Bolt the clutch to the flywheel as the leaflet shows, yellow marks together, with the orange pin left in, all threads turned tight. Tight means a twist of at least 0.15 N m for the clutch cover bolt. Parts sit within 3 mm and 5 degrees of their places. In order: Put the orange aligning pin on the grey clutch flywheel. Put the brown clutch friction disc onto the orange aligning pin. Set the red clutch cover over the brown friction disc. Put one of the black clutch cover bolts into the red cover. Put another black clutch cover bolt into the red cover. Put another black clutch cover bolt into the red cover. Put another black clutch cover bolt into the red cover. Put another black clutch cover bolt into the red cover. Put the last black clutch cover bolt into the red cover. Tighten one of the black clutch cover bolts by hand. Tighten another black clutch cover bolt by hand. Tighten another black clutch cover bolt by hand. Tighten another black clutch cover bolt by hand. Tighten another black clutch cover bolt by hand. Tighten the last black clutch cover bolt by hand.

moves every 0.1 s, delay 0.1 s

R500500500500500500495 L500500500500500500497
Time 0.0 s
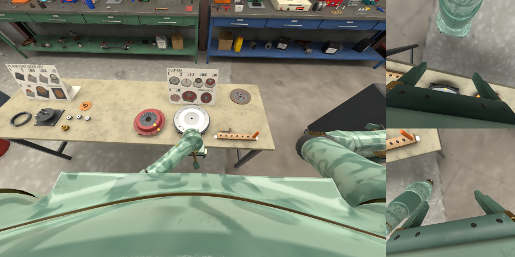C561 R660641290500600499600500499110e588590285 L498672302500600500400500502110e447612251

R503498500498497497500 L496495503500503500500
R507496500495492493490 L491489507500507500494
R510495503490486487500 L484481513500511500500
R510495507486479483495 L479475517500515500494
R506496512483473481500 L475471520500518500500
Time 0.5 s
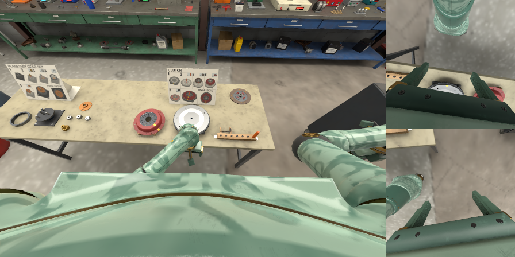C561 R663639291513599490598488514095e586591284 L494666306501600500401501513095e445612253

R500498514480468480495 L473469522500520500494
R494501515479466481500 L472469522500520500500
R490504514478465482495 L473468522499520501494
R487505512478464482500 L473468522499521501500e488494521
R486505510478464482495 L474468522500520500494
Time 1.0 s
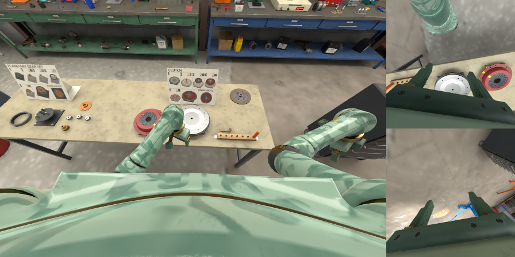C561 R661640299559578478559477577085e566603275 L479648318501600500414501551084e437610262

R487504509478464482500 L473468522500520500500e479489525
R487502508479463482495 L473467522500520501494e466481534
R488500508480463482500 L473468522500520501500e455472540
R488498509480463482495 L473468522500520500494e452466540
R489495511480462482500e502511442 L472468522499520500500e455461536
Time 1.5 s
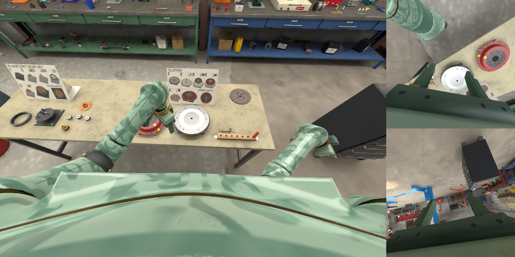C561 R655641303585552499501500600070e556611257 L466633329500600501436500577065e424603274

R489493512481462483495 L472467522499520500494e460459531
R490490513482462483500 L474467521499520500500e466458526
R488488514483461483495 L474468521500520500500e474463520
R486486515483460483500 L473468522500519499500e481470514
R484484515482460484495 L473467522500520499500e484471513
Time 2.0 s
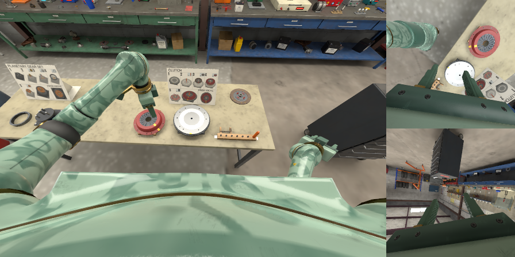C561 R649636310583533545445540573060e563613228 L452617340500600500468500595060e404582289

R483483514482460484500 L473467522500520500500e486471512
R481482513482461484500 L474468522500520500500e487470511
R485486509486470488500e572453473 L481476517500515500500e492478508
R492494504493485495500e553463489 L490489508
Re537472499
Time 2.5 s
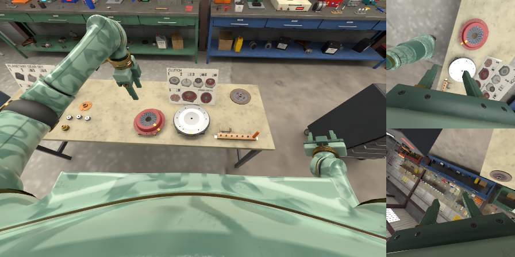C561 R640628317552534579430570516055e602593204 L439602350500600499499501600060e397567295

R500499500500499500500e532475504
Re532473507
Re532472510
Re532471514
Re531470518
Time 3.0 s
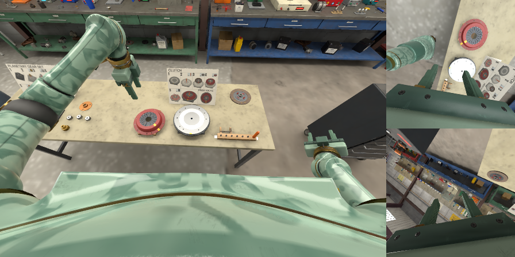C561 R640628317551533579430570515055e615583207 L439602350500600500499500600060e397568295

Re529469522
Re527468525
Re524469528
Re521470531
Re516474530
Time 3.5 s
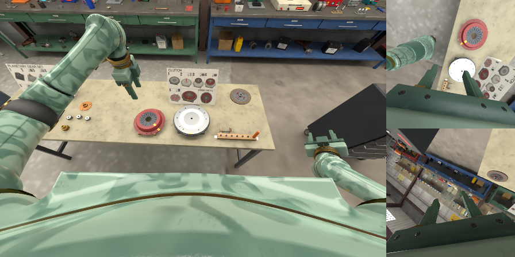C561 R640628317551533580430570516055e631564221 L439602350500600500499500600060e397568295

Re512478527
Re509481524
Re506485520
Re504488516
Re503491514
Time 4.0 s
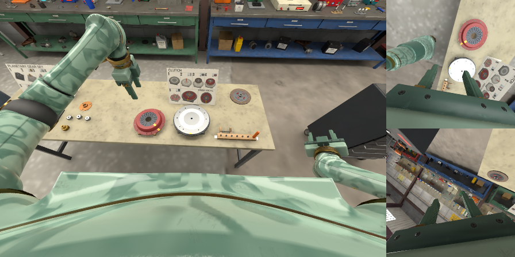C561 R640628317551533579430570516055e635556231 L439602350500600500499500600060e397568295

Re502493512
Re501495511
hold
Re501495508
hold
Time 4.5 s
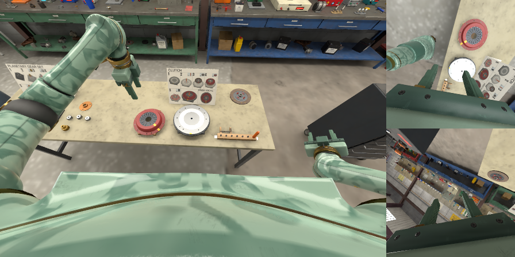C561 R640628317551533579430570516055e636552237 L439602350500600500499500600060e397568295

Re501495508
R498500499498498499495 L499498501500501500500
R492491502493486494500 L490488508500508500500e497489503
R483485501486472488500 L480476516500515500500e495478507
R479480498481464484500 L477471518501517500500e495477507
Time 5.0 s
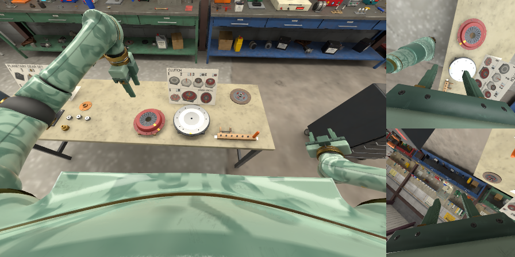C561 R637625317538537584435576496050e637544238 L435597354500600499510501600060e396563296

R477478493479462483500e501449485 L479475516501516500500e496478507
R478477486478462484500 L484481512500512500500e498483505
R480477478478463484500 L489487508500508500500e499489503
R481477470477463484500 L495493504
R481478464476463485500
